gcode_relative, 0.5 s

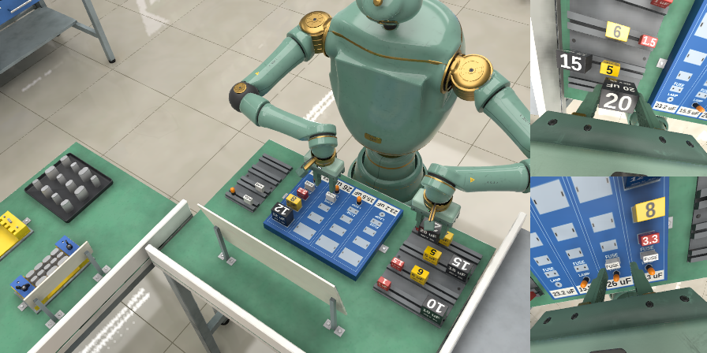R 404 -30 99, -1 0 -100, -4 -100 0, 40. L 411 305 124, -1 0 -100, -5 -100 0, 56. Base. Camera 1229 506 1333, -47 -44 -76, -57 81 -12

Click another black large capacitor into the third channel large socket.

T1 G91 G1 X42.6 Y-129.6 Z-17.1 A-0.2 B-0.2 C-0.4 S40.4
T2 G91 G1 X54.3 Y-131.9 Z-8.1 A0.0 B0.0 C0.0 S46.1
